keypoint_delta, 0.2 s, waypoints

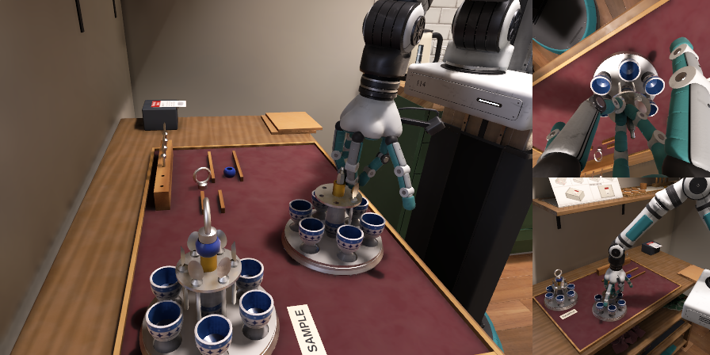R 173 289 582, -7 100 -1, -94 -6 -33, 7, tips 0 -10 146, 99 -33 140, 8 10 148, -7 9 147, -99 -32 139. Base. Camera 431, 2 45 89, 100 -4 0

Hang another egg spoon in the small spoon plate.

R499494500505499501497499498t500497500i500500500m502502500r499503500l500500500 B500500500
